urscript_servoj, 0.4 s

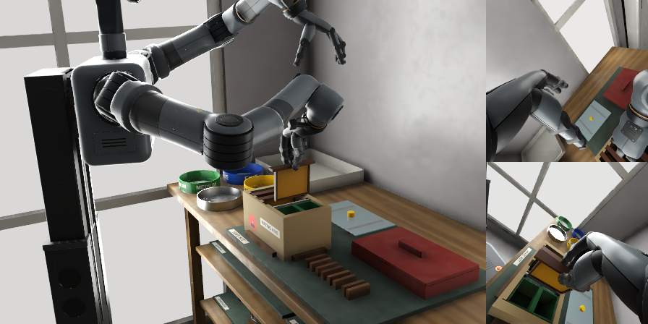R joints 56 57 -48 107 116 -73 -56, 492 -57 257, -5 13 -99, -32 94 14, 15, tips 16 30 123, 25 61 125, 6 61 124, -14 42 57. L joints 102 45 -58 80 -106 94 -126, 580 -9 519, 0 0 -100, -100 0 0, 96, tips 17 13 122, 29 -106 123, 6 -107 125, -18 -107 121. Torso joints 789. Base. Camera 217 -1350 659, 11 95 -29, 99 -12 -4
servoj([0.9771, 0.9940, -0.8394, 1.8611, 2.0262, -1.2663, -0.9734]) # right
rq_move(216) # right
set_thumb([0.016, 0.030, 0.123]) # right
set_index([0.025, 0.061, 0.125]) # right
set_middle([0.006, 0.061, 0.124]) # right
set_ring([-0.014, 0.042, 0.057]) # right
servoj([1.7827, 0.7895, -1.0087, 1.3966, -1.8586, 1.6421, -2.1934]) # left
rq_move(0) # left
set_thumb([0.017, 0.013, 0.122]) # left
set_index([0.029, -0.106, 0.123]) # left
set_middle([0.006, -0.107, 0.125]) # left
set_ring([-0.018, -0.107, 0.121]) # left
set_torso([0.789])
set_base([0.000, 0.000, 0.0000])

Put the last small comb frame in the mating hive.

servoj([0.9923, 0.9256, -0.8845, 1.8975, 1.9601, -1.1953, -0.8968]) # right
rq_move(255) # right
set_thumb([0.019, 0.049, 0.117]) # right
set_index([0.024, 0.051, 0.122]) # right
set_middle([0.006, 0.054, 0.121]) # right
set_ring([-0.013, 0.042, 0.056]) # right
servoj([1.7822, 0.7887, -1.0092, 1.3973, -1.8592, 1.6413, -2.1920]) # left
set_base([0.000, 0.000, 0.0001])
